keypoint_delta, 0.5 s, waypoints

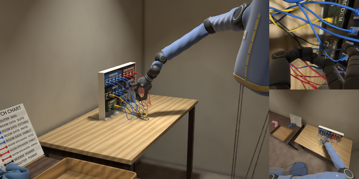R 4 628 2364, -52 82 25, -74 -58 35, 26, tips 0 -15 159, 15 94 175, -15 -26 154. Base. Camera 1573, 0 23 97, 100 0 0

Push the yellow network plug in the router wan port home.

R512495490514511492487490506t500481508i500497502m500502495 B500500500
